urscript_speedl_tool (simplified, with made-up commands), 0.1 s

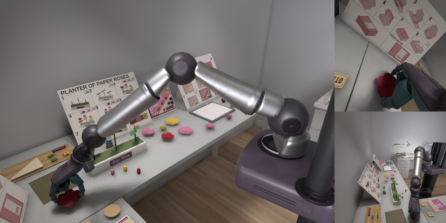R -345 608 598, -1 100 0, -94 -1 -33, 44, tips 15 6 124, 15 86 125, 7 43 72, -10 40 64, -21 39 58. Base. Camera 645, -1 44 90, 100 2 0

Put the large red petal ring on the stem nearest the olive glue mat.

speedl(in_tool([-0.026, -0.010, -0.230, -0.01, 0.08, 0.08]), a=5)
rq_move(147)
set_thumb([0.000, 0.000, 0.000])
set_index([0.000, 0.000, 0.000])
set_middle([0.000, 0.000, 0.000])
set_ring([0.000, 0.000, 0.000])
set_little([0.000, 0.000, 0.000])
set_base([0.000, 0.000, 0.00])
